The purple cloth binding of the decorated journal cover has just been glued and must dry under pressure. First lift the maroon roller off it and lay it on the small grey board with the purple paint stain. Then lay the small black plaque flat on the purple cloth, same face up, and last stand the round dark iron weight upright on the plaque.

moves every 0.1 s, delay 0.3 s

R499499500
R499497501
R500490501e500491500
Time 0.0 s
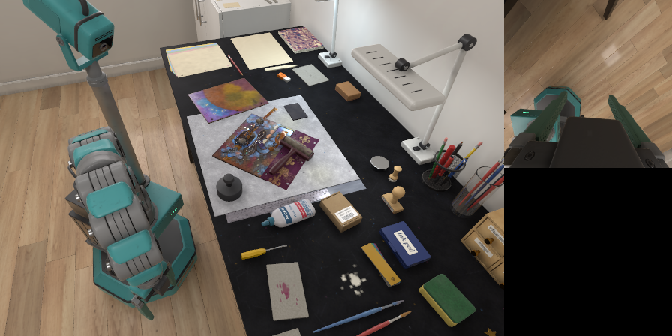C549 R446701319500600500456500410080e416626372

R500482500e500482500
R499477500e500478500
R499476501e500479500
R500480501e500481500
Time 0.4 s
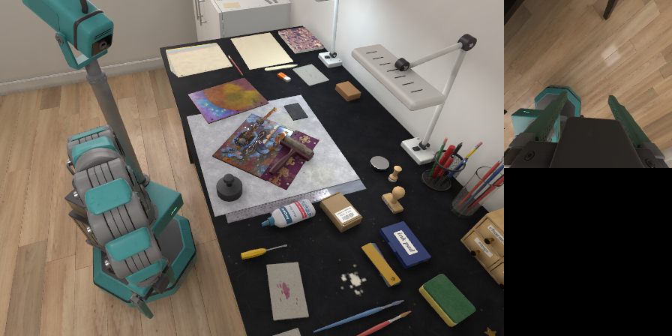C549 R446698320500600500456500410080e416625372

R500487500e500484500
hold
hold
hold
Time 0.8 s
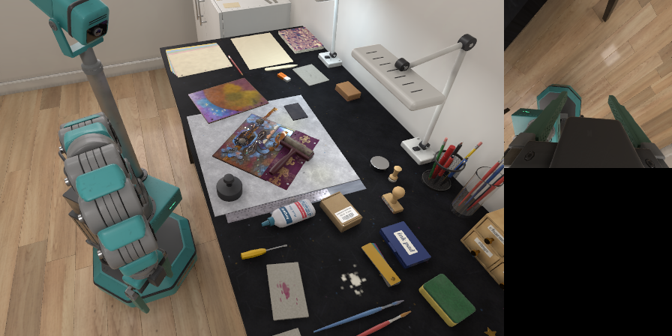C549 R446689320500600500456500410080e416615372

hold
hold
R499494500499500499500
R499487500498500498500
R500475500495500497500
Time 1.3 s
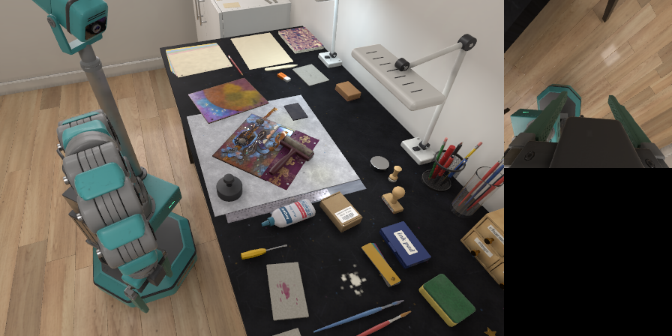C549 R446688320500600500456500410080e416613372

R501465499493500497500
R501455498491500495500
R503449500491499494500
R509452510492495494500
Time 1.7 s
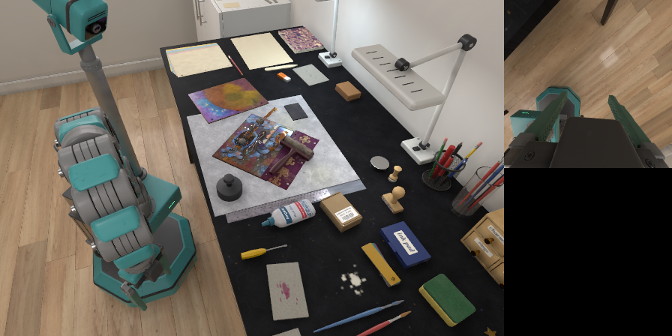C549 R446683319502600496456498410080e414611374

R518460521494491494500
R527476532498487495500
R532492539501484496500
R533498543502483497500
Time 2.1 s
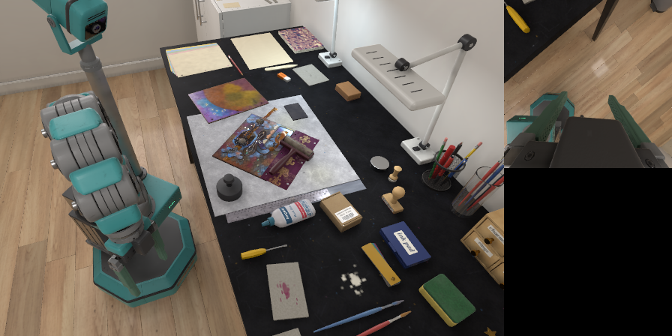C549 R449662320511598484458490410080e411605382

R533498544502483497500
R534498544503483497500
R534499544503483497500
R533499543503483496500
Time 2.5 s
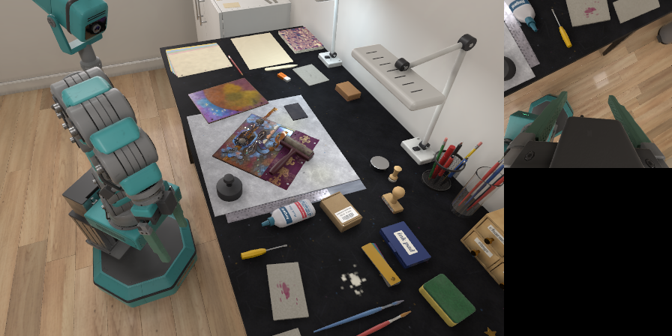C549 R462656337520597486479491403080e411602391

R533499543503483496500
R533499544503482497500
R533500544503482497500
R533499543503483496500
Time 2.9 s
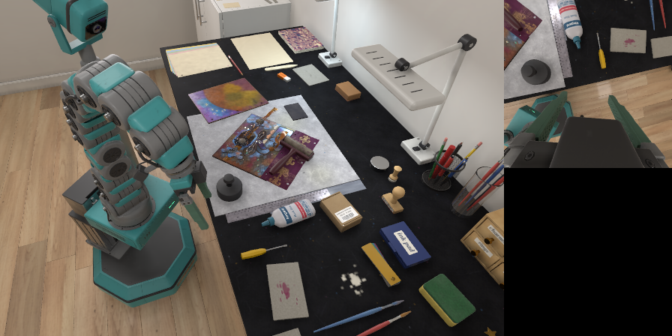C549 R477656357527596496504494400080e414602397

R533499543503483496500
R533499544503483496500
R533498544502482496500
R532498544502482496500
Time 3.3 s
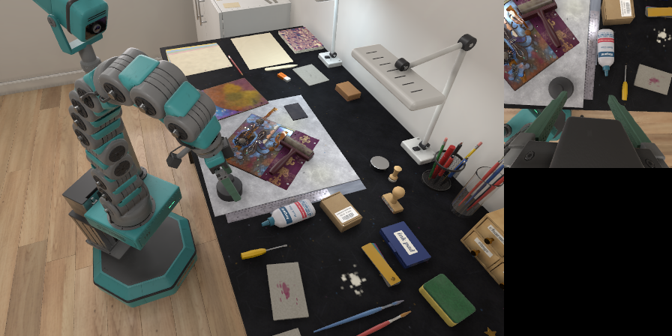C549 R492656376530595507531497405080e420603401

R532500544503483496500
R531501542503484496500
R529501540503484496500
R524509533502487498500
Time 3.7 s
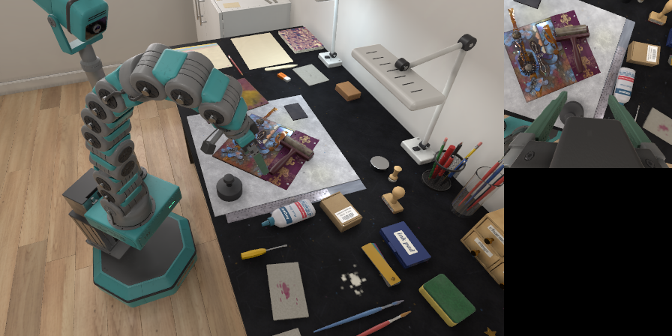C549 R507655396531593518555498416080e430605403

R517518523502491500500
R508517512502495500500
R501512504501498500500
R498506500
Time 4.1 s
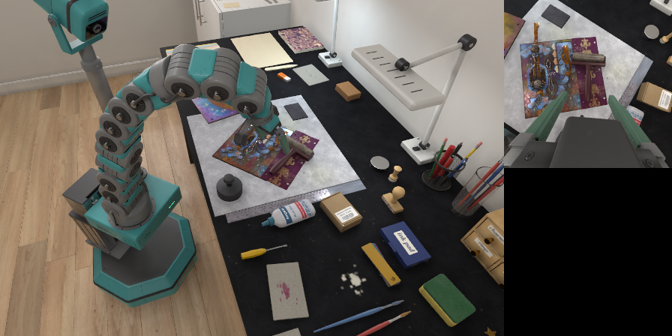C549 R520658413529592528573498431080e442609405

hold
hold
hold
R499499500
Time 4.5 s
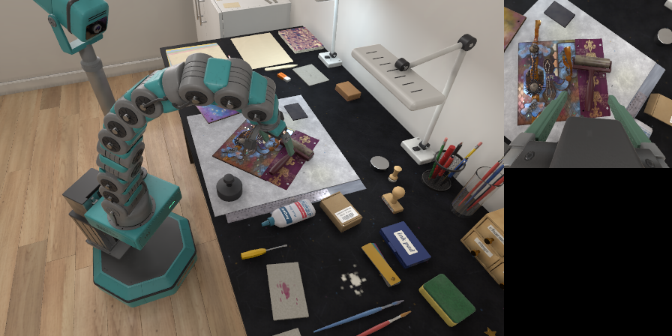C549 R522664417527591531576500435080e445610406

hold
R499498500
hold
R498498500
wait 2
R499499499
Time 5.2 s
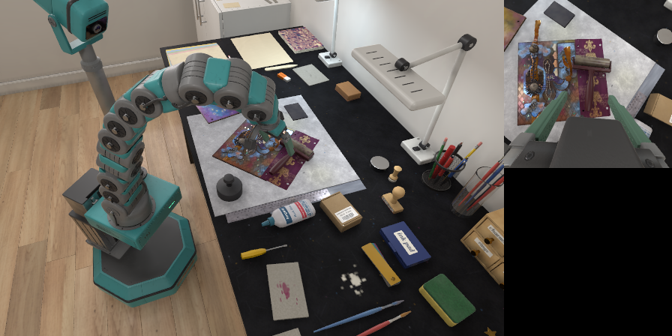C549 R522664417527591531576500435080e445610406

R500501500500500500462
R502504502
R507511506
R511518511
R514524514
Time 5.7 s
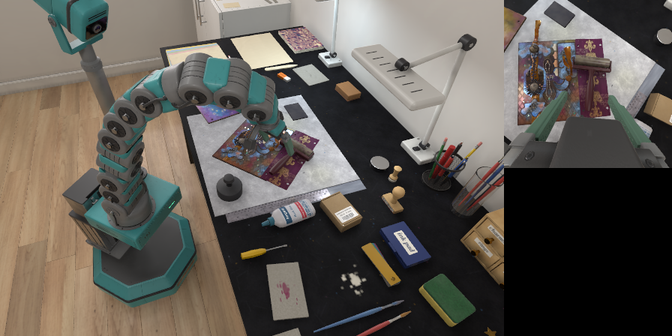C549 R522664417527591531576500435080e445610406

R515528514
R512527510
R505522506e506507509
R500516502e503505507
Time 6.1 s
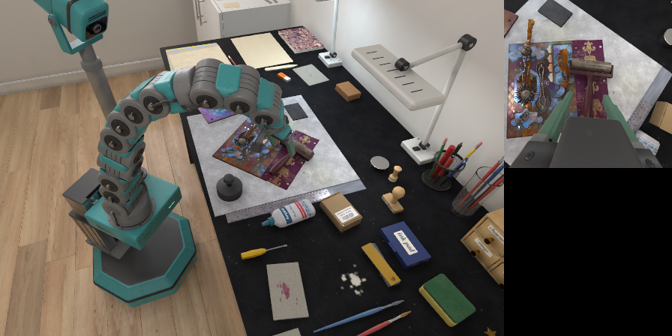C549 R527672421526591531576500435053e449613409

R500509499e501503503
R499504500
hold
hold
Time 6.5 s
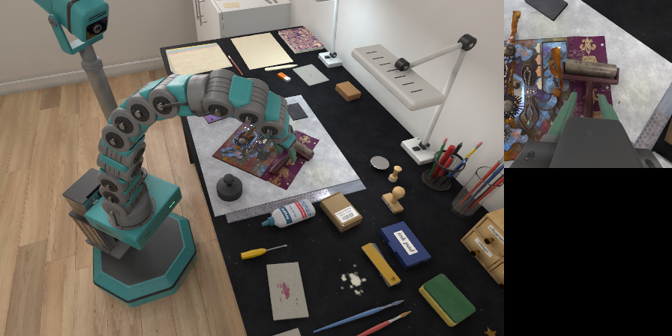C549 R530683424526591531576500435042e452617412

hold
R499499499500500500460
R499499499500500500460
R499499500500500500460
R499499500500500500460
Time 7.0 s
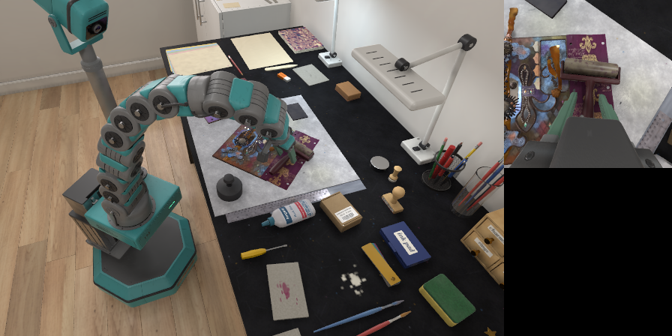C549 R531684424527591531576500435042e452617413

hold
hold
hold
hold
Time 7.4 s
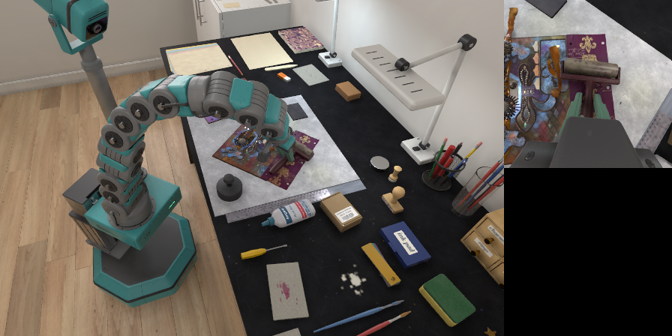C549 R531684424527591531576500435020e452617413

R499498500
R499493500
R499485498
R499475494500503499500
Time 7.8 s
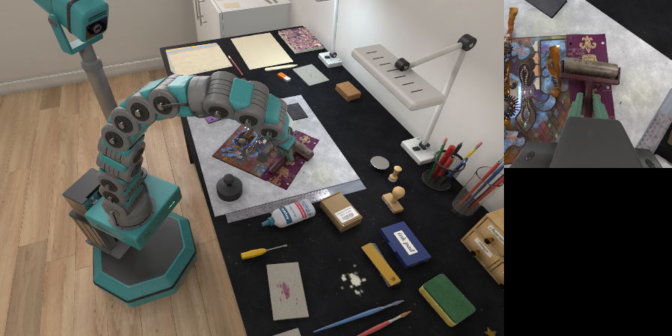C549 R531684424527591531576500435019e452617413

R500469489501507499500
R499478481501513499500
R499491475500517499500
R498497472500518499500
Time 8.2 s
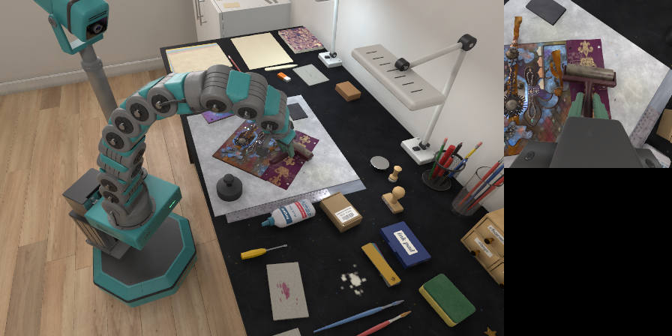C549 R531676423528591529573499432019e451615412

R499497471500518499500
R499498471500519499500
R498500471499519499500
R497500471499519500500
